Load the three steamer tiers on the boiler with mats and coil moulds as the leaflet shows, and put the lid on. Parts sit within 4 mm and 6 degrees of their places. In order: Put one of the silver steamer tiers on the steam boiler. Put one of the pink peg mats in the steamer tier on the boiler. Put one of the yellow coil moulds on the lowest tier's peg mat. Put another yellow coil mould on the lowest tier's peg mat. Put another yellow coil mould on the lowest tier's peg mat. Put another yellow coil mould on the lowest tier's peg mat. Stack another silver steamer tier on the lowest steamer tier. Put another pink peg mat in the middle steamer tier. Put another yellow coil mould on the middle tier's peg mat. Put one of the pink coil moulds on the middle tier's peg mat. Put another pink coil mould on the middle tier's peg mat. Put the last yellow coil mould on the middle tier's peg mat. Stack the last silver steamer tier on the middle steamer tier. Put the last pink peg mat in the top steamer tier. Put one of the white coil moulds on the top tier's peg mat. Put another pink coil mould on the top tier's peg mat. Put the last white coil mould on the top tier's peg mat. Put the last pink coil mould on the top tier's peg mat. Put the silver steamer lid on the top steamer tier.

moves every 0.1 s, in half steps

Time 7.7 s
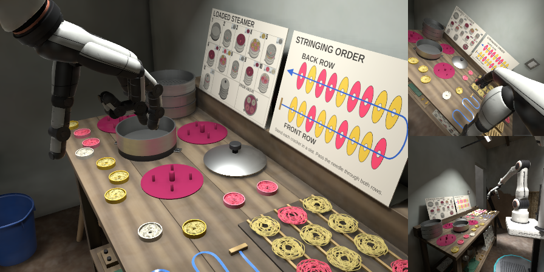C527 R454569397500600500575500566136t521484675i533648677m509649678r485557596l469554590e342484415

Ri501498501r501500498l501502492
R498492510t500506501i501491501m500494500
R497482524500502500500t500511502i500486501m500488500r500500499
R496478548498504500500t500511501i500489500m500488500
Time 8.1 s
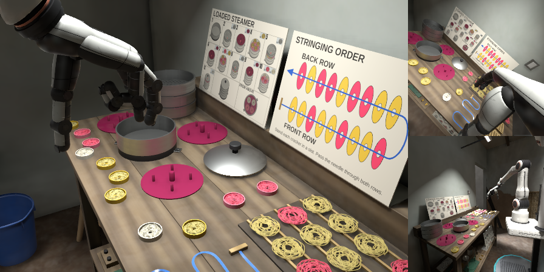C527 R454567400500600500576501565124t521493677i533636678m509640678r486557594l470555585e340484416

R495482576498506500500t500512500i500490500m500488500
R492490598500506498500t500510500i500489500m500488500
R491494604500506498500t500511500i500489500m500488500
R490500606500506498500t500511500i500490500m500488500
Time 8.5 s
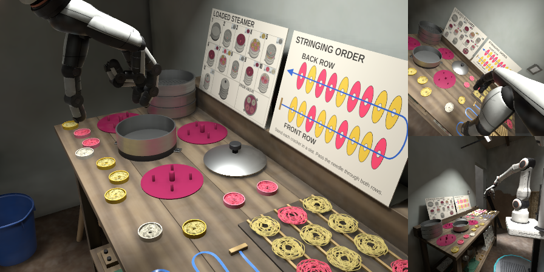C527 R452565421500600498579501561095t522507677i534622678m509625678r486557594l470555585e331485419

R492504609503506496500t500510500i500489500m500488500
R492506609503506496500t500510500i500489500m500488500
R490508606503506496500t500510500i500489500m500488500
R491510604503506496500t500510500i500488500m500488500
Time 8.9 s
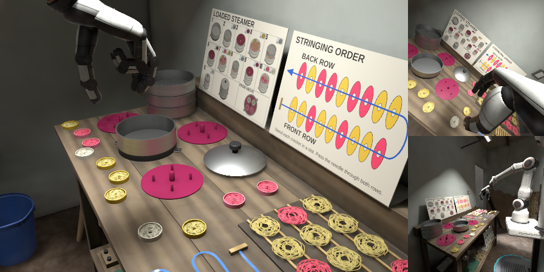C527 R451567445501600498582500557067t522520677i534608678m509609678r486557594l470555585e324486416

R493510605503506495500t500510500i500487500m500488500
R492512607503508495500t500510500i500487500m500488500
R490512606505508497500t500510500i500494500m500488500
R492514607505506495500t500511500i500494500m500495500
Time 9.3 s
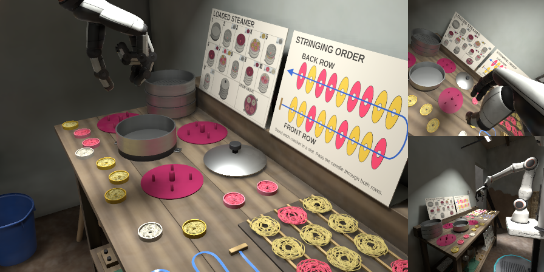C527 R449569465503600499585498553042t522531677i534595678m509595678r486557594l470555585e326486412

R493514605505506495500t500511500m500496500
R491516604505506495500t500504499i500494499m500496499r500500499l500500499
R493516605503506495500t501515496i499490497m500490497r500501496l500501497
R493518605503506495500t500502500i500499500m500499500r500501500l501500500
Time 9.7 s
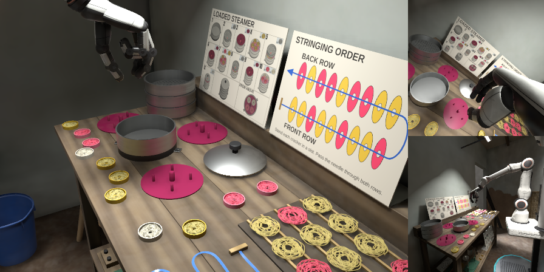C527 R447573491507600500587494548018t522546675i533585677m509586676r486557591l470556583e333485413

R493518605505506495500t500509498i500498499m500498499r500500499l501500499
R491518604505506495500t499495502i501505502m500505502r500500502l500499502
R491520604506506493500i500504501l500500501
R493520603506506493500
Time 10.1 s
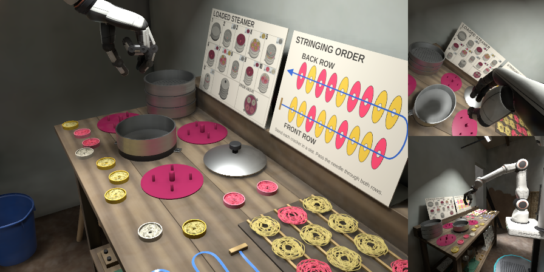C527 R446576511510599501589490544024t521544676i534590678m509590678r486557593l470555584e343484420

R494520601506506493500i500501500
R494520601506508493500
R492520600506508493500
R493522603506506493500
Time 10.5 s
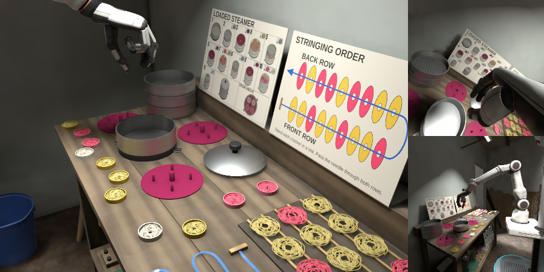C527 R444581537515599504591485538027t521542677i534591678m509591678r486557594l470556585e351487434

R493522603504506491500
R492524598504506491500
R492524598506506491500
R492524600506506491500
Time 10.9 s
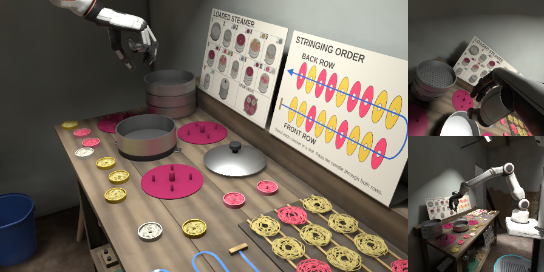C527 R443586557520598505592479534027t521542677i534591678m509591678r486557594l470556585e357493451

R492524600506506491500
R492526598506506491500
R492530598506506489500
R492530596504506489500
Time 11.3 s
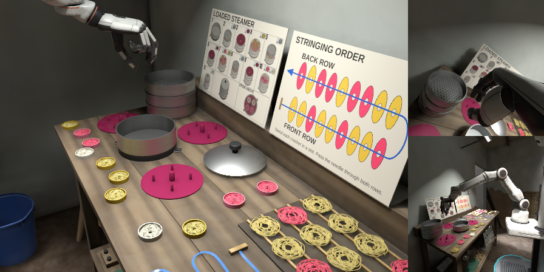C527 R440593582527596507592472528027t521542677i534591678m509591678r486557594l470556585e360505469

R493532594504506489500
R493536593506506489500
R494542587506506489500
R494542568504504491500
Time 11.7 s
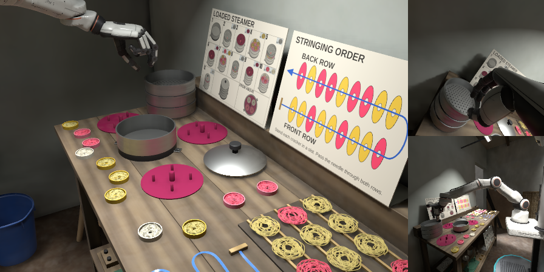C527 R439600600534594507591466523027t521542677i534591678m509591678r486557594l470556585e360523487

R498536540504502493500
R500522518
R502508502503500496500
R501498496502500498500
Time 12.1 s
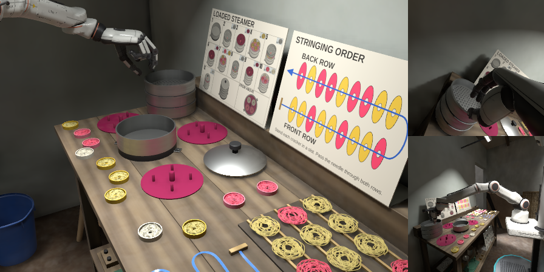C527 R439606607537592508590462521027t521542677i534591678m509591678r486557594l470556585e360532493

hold
R500498498
hold
R501500496
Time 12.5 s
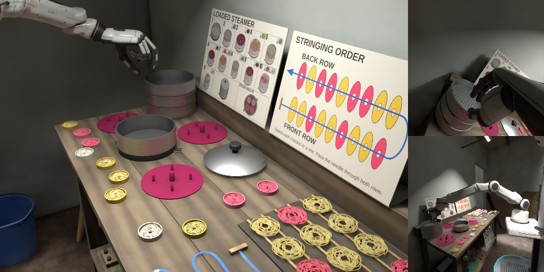C527 R439606607537592508590462521027t521542677i534591678m509591678r486557594l470556585e360532493

R497512493
R493526493
R495538495
R499544496
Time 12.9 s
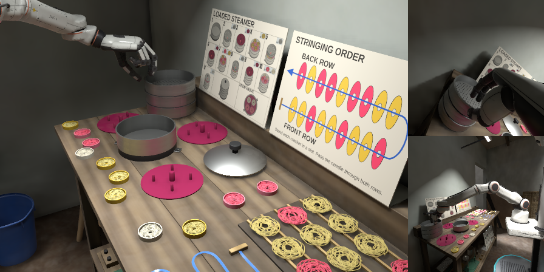C527 R438613606537592509590462521027t521542677i534591678m509591678r486557594l470556585e360533493

R501540496
R500532498
R498520498
R499514496
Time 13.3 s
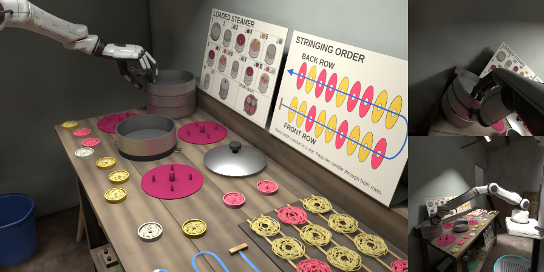C527 R438620606537592508590462521027t521542677i534591678m509591678r486557594l470556585e360536495

R498506498
R500500498
hold
Rt500504500i500496500m500496500
Rt500506500i500494500m500494500
